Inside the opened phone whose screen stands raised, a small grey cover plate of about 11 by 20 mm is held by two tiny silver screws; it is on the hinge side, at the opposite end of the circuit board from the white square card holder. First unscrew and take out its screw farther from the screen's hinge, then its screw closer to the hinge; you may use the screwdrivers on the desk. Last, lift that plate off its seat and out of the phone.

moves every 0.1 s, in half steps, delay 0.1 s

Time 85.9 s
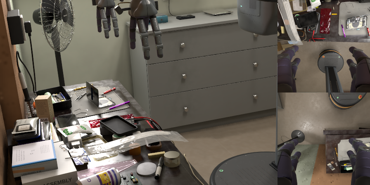C519 R452588739500600500527500404151t522413676i522587676m478587676r478413676e537537805 L494582607500600500473500596151t522588676i522412676m478412676r478588676e584531553

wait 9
R501500498t500501500i500499500m500499500r500501500 Lt500499500i500501500m500501500r500499500
R499496489500496500500t500509500i500491500m500491500r500509500 L497502503t500491500i500509500m500509500r500491500
R496492476500492500500t500512500i500488500m500488500r500512500 L492508508499498502500t500488500i500512500m500512500r500488500
R491488458500490500500t500511500i500489500m500489500r500511500 L480522519499492504500t500489500i500511500m500511500r500489500
R489486443500488500500t500507499i500490499m500490499r500510499 L468534533498486506500t500492500i500511500m500511500r500489500
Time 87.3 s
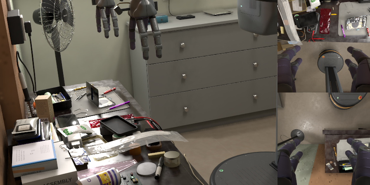C519 R452587735500600500531500405134t522423676i522577676m478577676r478423676e534537802 L493584608499600500472500596135t522577676i522423676m478423676r478577676e582532554

R487484436500490500500t500505500i500489500m500489500r500511500 L459542543498484508500t500495500i500511500m500511500r500489500
R487484434500490500500t500505500i500489500m500489500r500511500 L456546546497484510500t500495500i500511500m500511500r500489500
R489484437500490500500t500507500i500488500m500488500r500512500 L454546545499484510500t500494500i500511500m500511500r500489500
R489482437500490500500t500508500i500489500m500489500r500511500e469490456 L454544545499484510500t500493500i500511500m500511500r500489500
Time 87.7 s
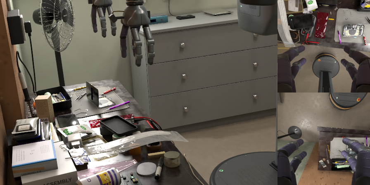C519 R449583721501600500538500408114t522430676i522564676m478564676r478436676e527536792 L483593617494600498460500592114t522569676i522436676m478436676r478564676e574534560

R489482437499490502500t500508500i500489500m500489500r500511500e471488457 L456546546497484512500t500492500i500511500m500511500r500489500
R489482437499490502500t500508500i500488500m500488500r500512500e474488458 L456546548497484512500t500492500i500511500m500511500r500489500
R489484437500490500500t500509500i500488500m500488500r500512500e471490448 L456548546499484510500t500491500i500512498m500512498r500488498
R489484437500490500500t500509500i500488500m500488500r500512500e475488449 L459550543499486510500t500491500i500512492m500512492r500488492
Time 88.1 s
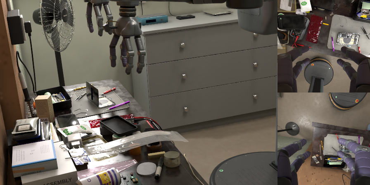C519 R446579706500600500546500411086t522442676i522548676m478548676r478452676e520533782 L472605629487599495448498585088t522558676i522451676m478451676r478549676e565538568

R487484436500490500500t500509500i500488500m500488500r500512500e475490447 L466558532498490508500t500491500i500512486m500512486r500488486
R489482437499490502500t500509500i500488500m500488500r500512500e477492448 L478564521499494504500t500491500i500512483m500512483r500488483
R489484441499490502500t500512500i500488500m500488500r500512500e479492448 L486568515t500489492i500511488m500511488r500489488
R490486445500490500500t500512500i500487500m500487500r500512500e484494452 L491566510t500488486i500510493m500510493r500490493
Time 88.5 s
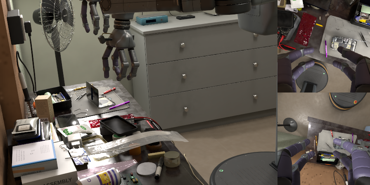C519 R444576693500600501552500415064t522453676i522536676m478536676r478464676e515531770 L467617634485599493444497582062t522548676i522466660m478466660r478534660e560543574

R491486450498490499500t500512500i500487500m500487500r500513500e486492454 L494558507t500488482i500509498m500509498r500491498
R494488455499490502500t500512500i500494500m500494500r500506500e490492462 L494550507t500489487i500506499m500506499r500494499
R494488463499490502500t500512500i500495500m500495500r500506500 L495534505499500502500t500491493i500505500m500505500r500495500
R494492469500490500500t500512500 L497522503t500493498i500504500m500504500r500496500
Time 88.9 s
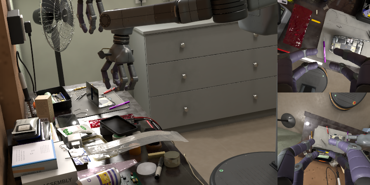C519 R442573683500600501559500419035t522469676i522523676m478523676r478476676e513529761 L465629635485599493444497583036t522531657i522476656m478476656r478524656e558547577

R495494480500492500500t500503499i500492498m500492498r500508498 L499512502t500495500
R497496487499494502500t500511495i500479492m500479492r500520492 L500506500t500495500
Rt500503499i500496499m500496499r500504499
Rt500511497i500489496m500489496r500511496 Lt500495498i500505497m500505497r500495497
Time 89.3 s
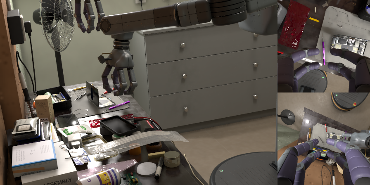C519 R441572679500600500563500422010t522480673i522510672m478510672r478490672e512529758 L464631636484598493444497583026t522524656i522479656m478479656r478521656e558548577

Rt500496503i500512504m500512504r500489504 Lt500497500i500501500m500501500r500499500
Rt500497502m500510503 L500500500t500498499i500504498m500504498r500496498
R501500498 Lt500499501i500498502m500498502r500502502
Li500498501m500498501r500502501
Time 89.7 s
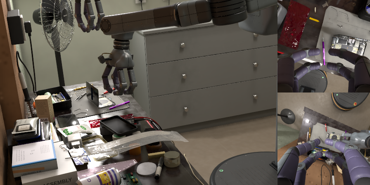C519 R441572679500600500563500422019t522479675i522518675m478518675r478482675e512529758 L464631636484598493444497583019t522521655i522482655m478482655r478518655e558548577

hold
hold
L496514499
L491530495500502500500
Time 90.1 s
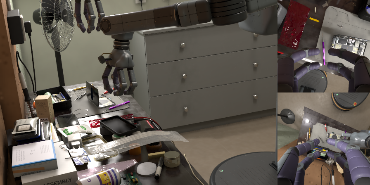C519 R441572679500600500563500422022t522479676i522520676m478520676r478480676e512529758 L464631636484598493444497583021t522520656i522480656m478480656r478520656e558548577

L491544495
L493544496
L496530499
hold
